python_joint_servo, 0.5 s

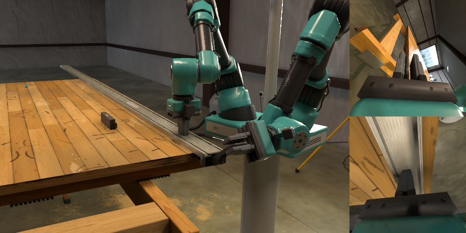R joints -35 54 88 -21 52 -24, 616 109 926, 0 0 -100, -96 27 0, 0. L joints 18 39 118 -36 -65 -132, 705 377 965, 96 -27 0, -16 -57 80, 16. Camera 1352 894 1247, -64 -72 -25, -75 66 0
right.servo_j([-0.608, 0.943, 1.539, -0.364, 0.901, -0.425])
right.gripper.move(0.000)
left.servo_j([0.307, 0.672, 2.057, -0.626, -1.133, -2.306])
left.gripper.move(0.016)

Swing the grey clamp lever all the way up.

right.servo_j([-0.599, 0.965, 1.553, -0.374, 0.870, -0.416])
left.servo_j([0.281, 0.653, 2.076, -0.599, -1.127, -2.459])
left.gripper.move(0.014)
